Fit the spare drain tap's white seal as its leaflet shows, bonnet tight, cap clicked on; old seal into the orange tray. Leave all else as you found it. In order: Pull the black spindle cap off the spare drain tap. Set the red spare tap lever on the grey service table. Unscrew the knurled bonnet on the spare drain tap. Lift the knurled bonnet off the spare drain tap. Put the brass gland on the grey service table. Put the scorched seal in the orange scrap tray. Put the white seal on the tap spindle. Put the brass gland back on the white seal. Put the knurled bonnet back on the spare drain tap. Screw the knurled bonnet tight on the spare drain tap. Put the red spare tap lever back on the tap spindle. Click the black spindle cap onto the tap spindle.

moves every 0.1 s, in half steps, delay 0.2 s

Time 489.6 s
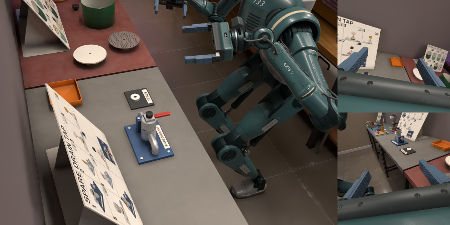C544 R518700606497520402401487500110e579732673 L522648472401514498496481598110e630686445

hold
R500494500 L500494500
R500480500e500482500 L500480500e500480500
R500466500e502464500 L500466500e500466500
R500460500e504456499 L500460500e500462502
R500470500e502466500 L500468500e500470502
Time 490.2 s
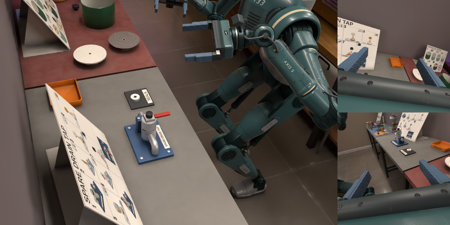C544 R518697606497520402401487500110e579731673 L522645472401514498496481598110e630684445

R500482500e502482500 L500482500
hold
L500500500
hold
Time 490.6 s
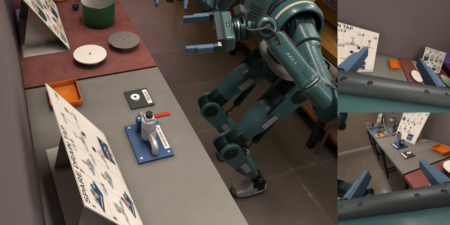C544 R518691606497520402401487500110e579724673 L522640472401514498496481598110e630677445

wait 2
B501502500
B501506501
B502510502
B503514503
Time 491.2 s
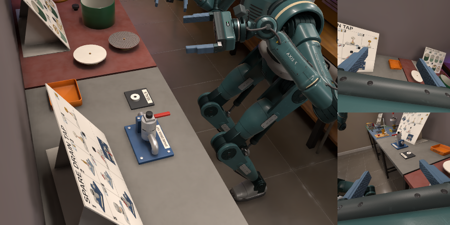C544 R518691605497520402401487500110e579724673 L522640471401514498496481598110e630677445

B504517503
B505520504
B506523505
B506525505
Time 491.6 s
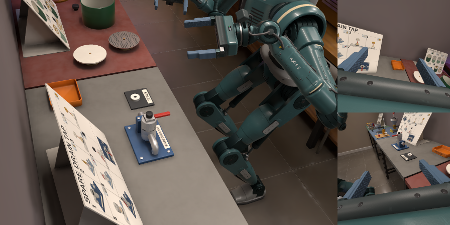C544 R517691598498520402401487500110e578724667 L523640464401514497495481598110e631677440

B507529505
B507531506
B508533507
B508535507
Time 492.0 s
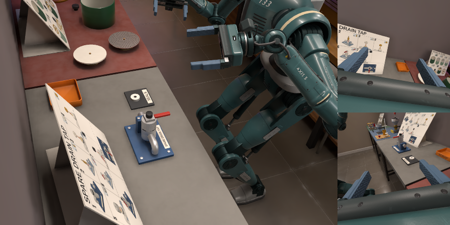C544 R517691585499520402401487498110e577724655 L524640451401514496493481598110e632677429

B509537507
B509539507
B509539507
B509540508
